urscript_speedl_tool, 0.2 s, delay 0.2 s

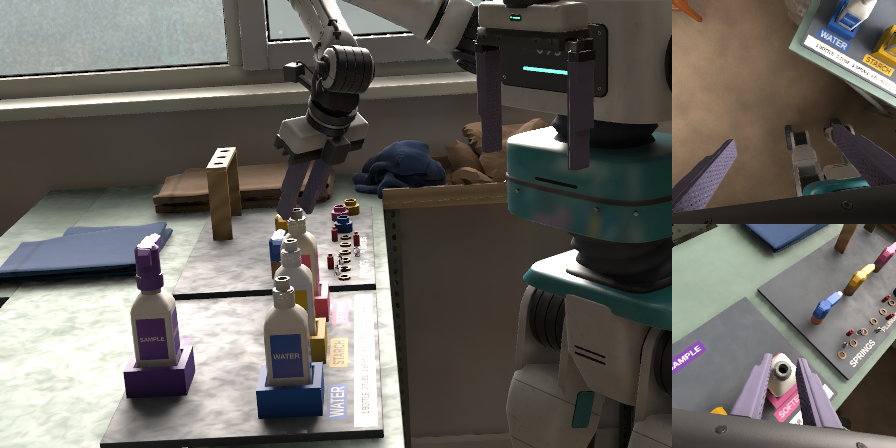R -87 426 1614, -34 84 42, 78 0 63, 32. L 209 277 1241, 0 100 0, -57 0 82, 128. Base. Camera 610, -2 27 96, 100 6 0

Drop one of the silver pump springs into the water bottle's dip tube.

speedl(in_tool([0.062, 0.009, -0.034, 0.02, -0.12, -0.04]), a=5) # right
rq_move(203) # right
speedl(in_tool([0.000, 0.000, 0.000, 0.00, 0.00, 0.00]), a=5) # left
rq_move(0) # left
set_base([0.000, 0.000, 0.00])
